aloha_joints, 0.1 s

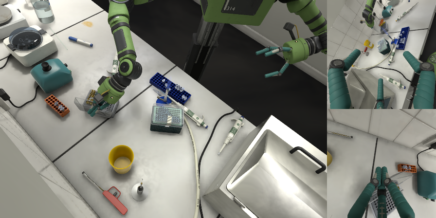R joints 65 73 -84 88 -147 66 33, 526 -594 1037, 38 -62 -68, -12 -77 63, 2. L joints 41 52 -33 129 102 -58 139, 393 37 1220, 11 -90 -43, -97 0 -25, 102. Torso joints 868. Camera 925 -432 1759, -50 13 -86, 5 99 13
[0.721, 0.910, -0.575, 2.258, 1.775, -1.017, 2.433, 1.00, 1.138, 1.276, -1.459, 1.533, -2.561, 1.158, 0.573, 0.02, 0.868]

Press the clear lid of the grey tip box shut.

[0.721, 0.911, -0.575, 2.261, 1.774, -1.016, 2.434, 1.00, 1.132, 1.371, -1.451, 1.682, -2.550, 1.206, 0.597, 0.00, 0.868]
